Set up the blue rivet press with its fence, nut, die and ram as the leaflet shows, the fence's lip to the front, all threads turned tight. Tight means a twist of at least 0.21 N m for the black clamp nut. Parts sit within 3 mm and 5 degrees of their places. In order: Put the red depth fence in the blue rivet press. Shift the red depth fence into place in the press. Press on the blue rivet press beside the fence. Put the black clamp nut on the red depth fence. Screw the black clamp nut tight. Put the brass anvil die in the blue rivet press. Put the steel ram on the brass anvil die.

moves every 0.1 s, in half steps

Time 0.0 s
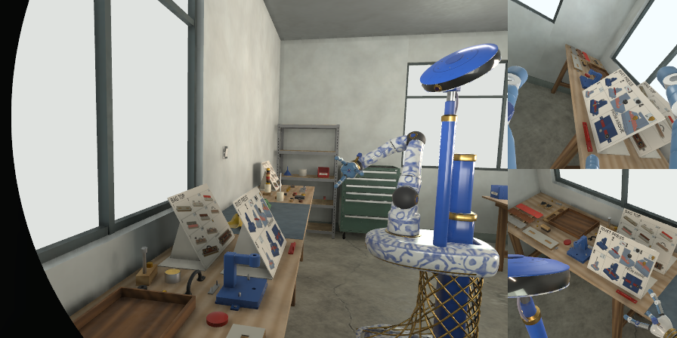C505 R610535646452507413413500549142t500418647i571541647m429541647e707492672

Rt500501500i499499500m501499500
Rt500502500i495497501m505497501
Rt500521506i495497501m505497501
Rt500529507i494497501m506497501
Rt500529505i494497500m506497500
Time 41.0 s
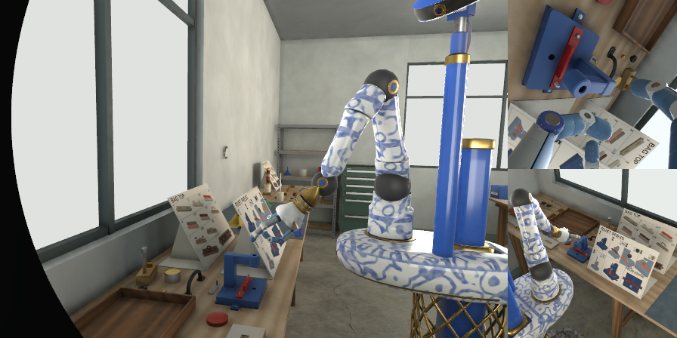C505 R507573493433573515429432518065t500512624i547527647m453527647e587455489

B508525500
Rt500500501 B510532500
B512538500
Rt500500502 B514544500
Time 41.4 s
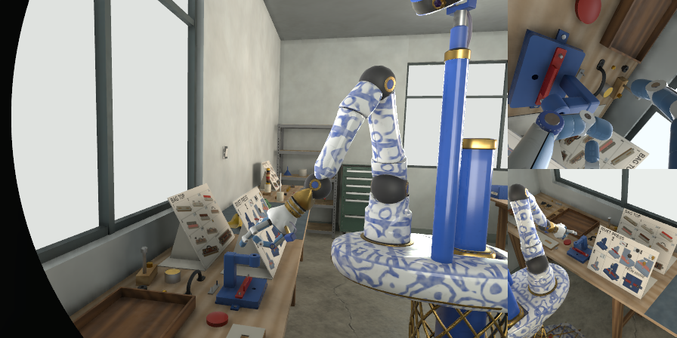C505 R500573482433573515429432518065t500513624i547527647m453527647e579455477

B516549499
Rt500499502 B517553499
B517556500
B518557500
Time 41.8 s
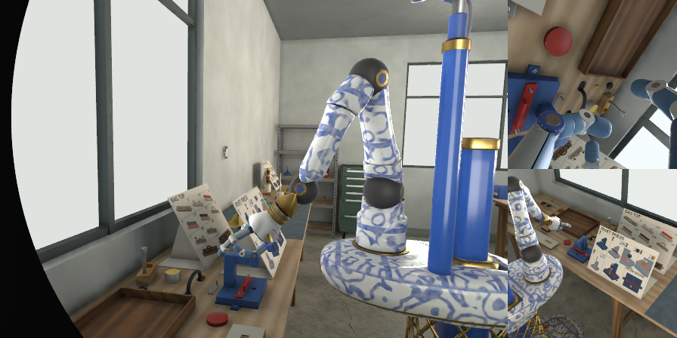C505 R486573460434573515429432518064t500512627i547527647m453527647e566455457

Rt500500498 B518558500
Rt500500498 B518559499
B518557499
Rt500501498 B518555500
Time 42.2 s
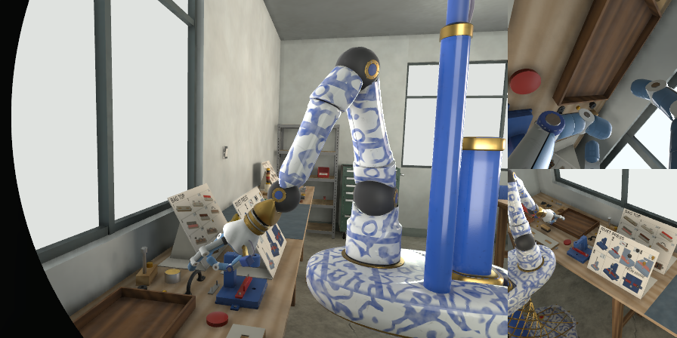C505 R471573437434573515429432518064t500512625i547527647m453527647e552455435

B517552500
B515548500
B513543500
B512537500
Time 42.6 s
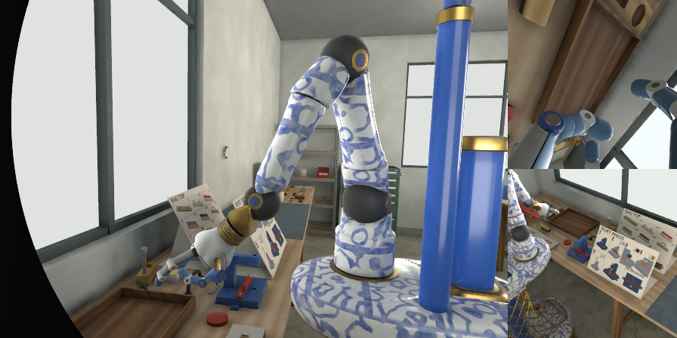C505 R459573419434573515429432518065t500513623i547527647m453527647e539455416

Rt500500501 B510531500
B508524499
Rt500499502 B505517499
B503510500
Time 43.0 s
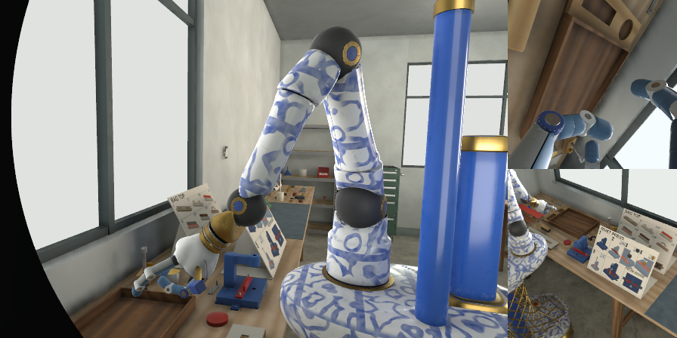C505 R452573409434573515429432519065t500513625i547527647m453527647e533455406

Rt500499502
hold
Rt500500502
Rt500500501
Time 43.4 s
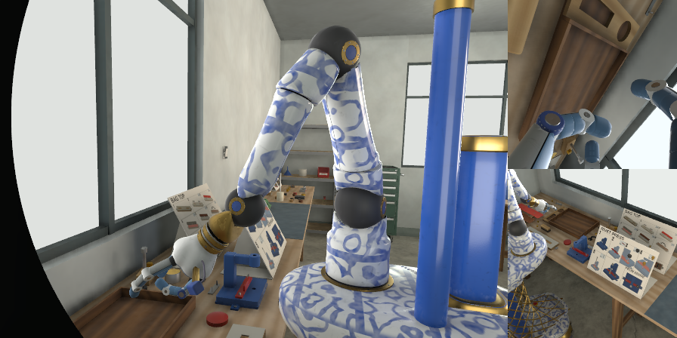C505 R452573409434573515429432519064t500512627i547527647m453527647e532455405

Rt500501498
Rt500500499
Rt500500499
Rt500500499
Rt500500498
hold
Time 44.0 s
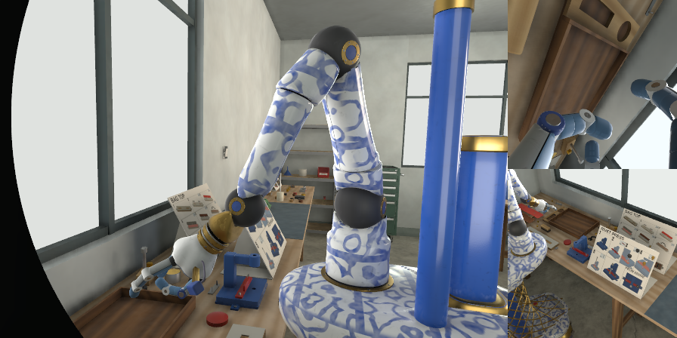C505 R452573409434573515429432519065t500512625i547527647m453527647e532455405

R495500507498502499500t500476516i478488499m522488500
R485502520494504499500t500466521i478488500
R468506538489508500500t500468517
R448508565482512497500t500479507
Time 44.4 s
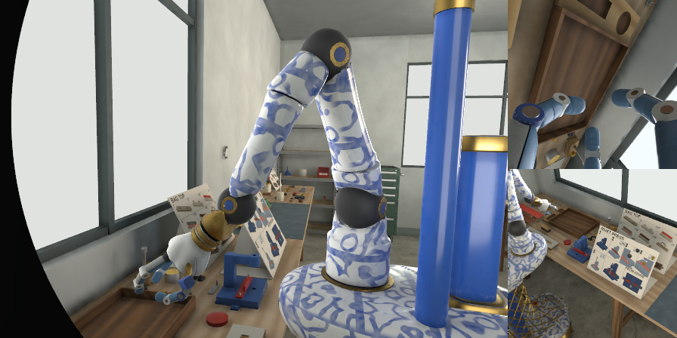C505 R448574413434574514430433524039t500483644i528516647m472516647e529456408

R438506588477516492500t500489503m503498500
R439502605479520489500t500495501
R447498612483520484500t500497501
R454492615487518479500t500499500
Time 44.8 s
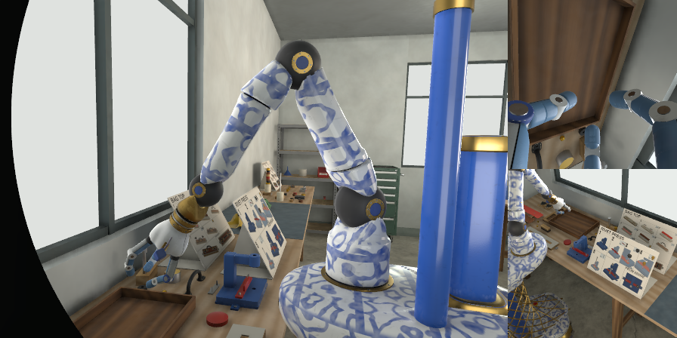C505 R435576437445583511429447546042t500472647i525515647m475515647e518457423

R459490620488518477500
R461490620489520476500
R459494620490520474500
R456498616488520473500
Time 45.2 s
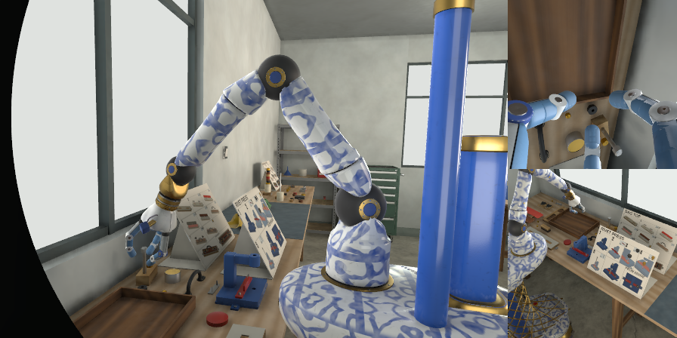C505 R427574463464593510428465560042t500471647i525515647m475514647e509462433

R454504615487522470500
R452510615486524466500
R454518606486522466500
R458526593489520471500
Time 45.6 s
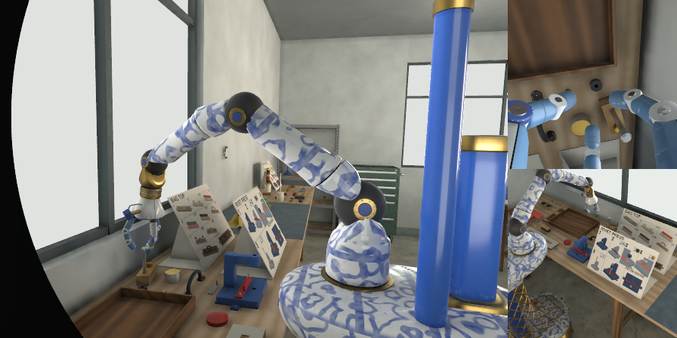C505 R418578487490599504434490575042t500471647i525515647m475514647e491480445

R467538571490516478500
R478550545493510486500
R487558525496506494500
R494562508
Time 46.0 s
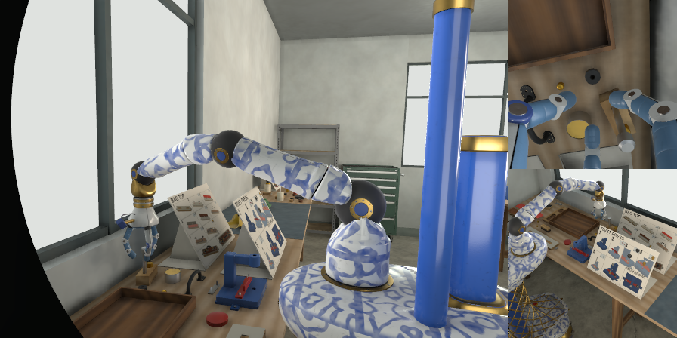C505 R414589496501600500440501580042t500471647i525515647m475514647e482502457

R497558501
R498548499
R498538499
R500524500
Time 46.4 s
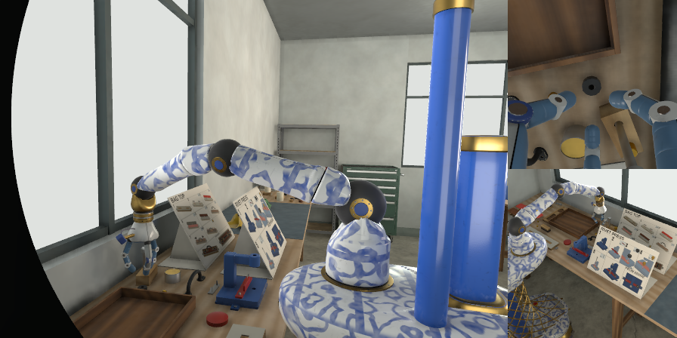C505 R414599496500600500440500580042t500471647i525515647m475514647e480508458

R500512500
R500504500
hold
hold
R500506500
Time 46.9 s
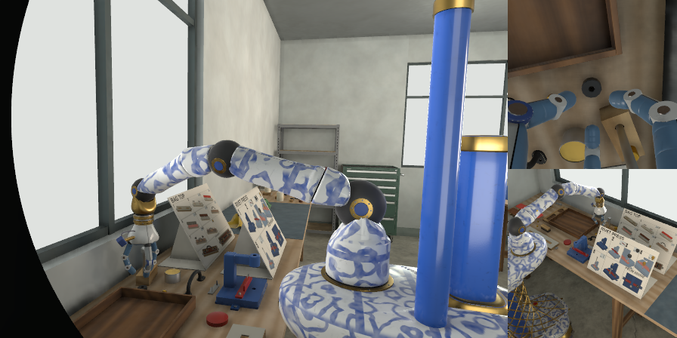C505 R414600496500600500440500580042t500471647i525515647m475514647e480508458

R499516497500502500500
R499526497500504500500
R499534497500504500500
R499536497
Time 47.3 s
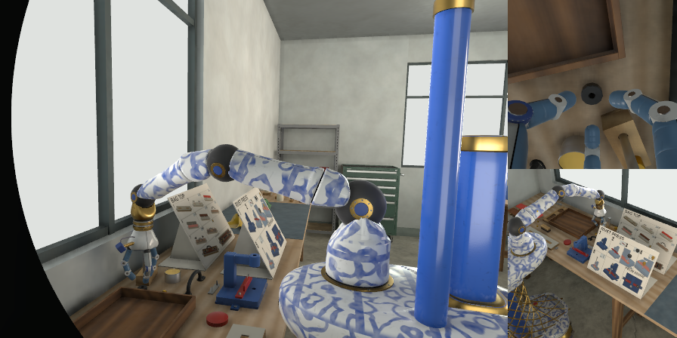C505 R414605496500600500441500581042t500471647i525515647m475514647e479512458

R499534497500502500500
R500530500
R502526501
R500518500
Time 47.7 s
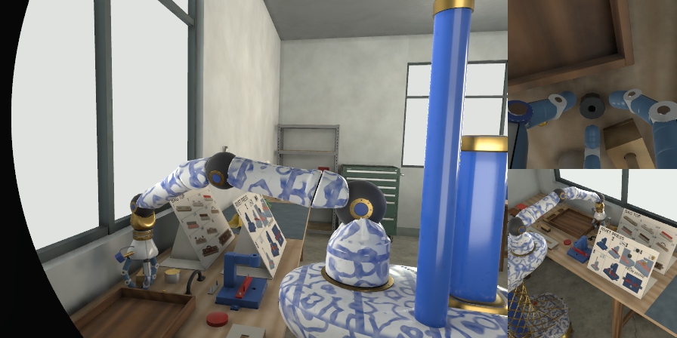C505 R414613496500600500442500581042t500471647i525515647m475514647e478516458

R500510500
R500506500
R500502500
hold
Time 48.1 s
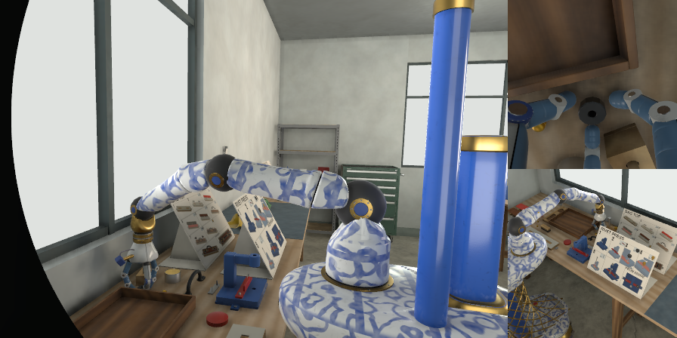C505 R414614496500600500442500581042t500471647i525515647m475514647e478517459

hold
Rt500505500i495497500m505497500
hold
Rt500505500i495497500m505497500
Rt500505500i495497500m505497500
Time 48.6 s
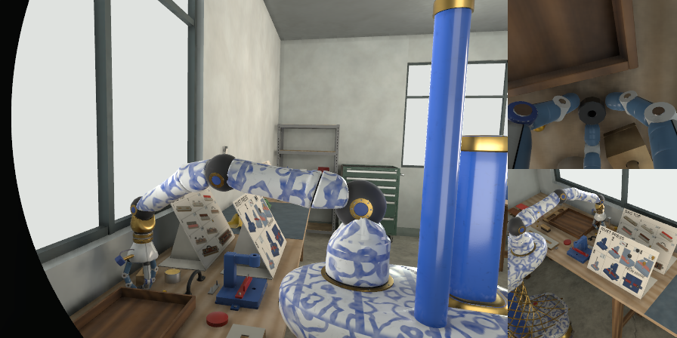C505 R414614496500600500442500581032t500476646i521512647m479512647e478517459

Rt500505500i495497500m505497500
Rt500505500i495497500m505497500
Rt500505498i492495496m508496496
Rt500517491i478487486m522488486
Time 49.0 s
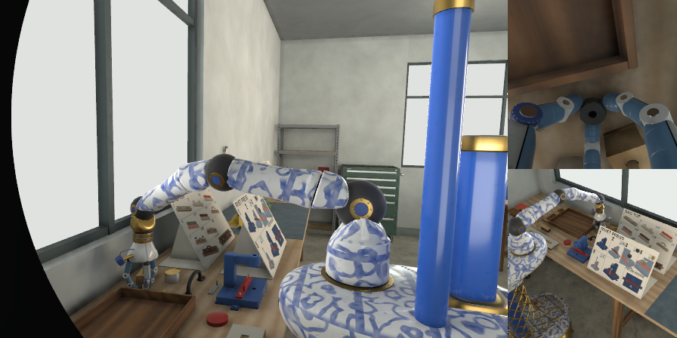C505 R414614496500600500442500581026t500479647i518511648m482510648e478517459

Rt500527484i467481474m533481474
Rt500529482i465480471m535480472
R500496500i466480472
R500490500i467479473
